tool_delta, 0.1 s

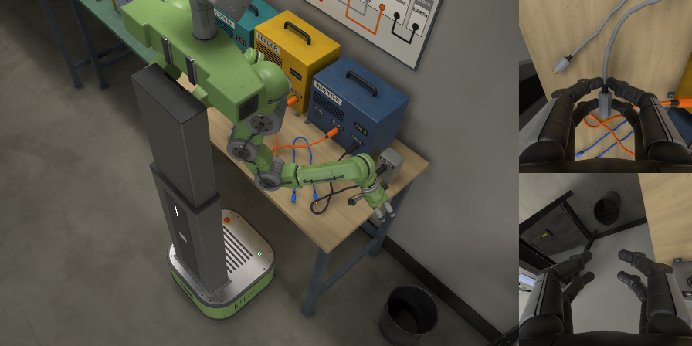R 454 1367 835, 48 87 -10, -22 23 95, 36, tips 18 -26 147, 18 26 146, -18 26 146, -18 -26 146. L -8 1397 1359, 0 100 0, 78 0 63, 2, tips 19 8 146, 18 -10 146, -18 -15 145, -18 14 145. Base. Camera 2337, 1 81 59, 100 -1 0

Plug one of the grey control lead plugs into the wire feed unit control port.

R500500500500500500499t500499499i500500500m500500500r500500500 L505513497500500473498t500470480i500542470m500541473r500459473 B500500500
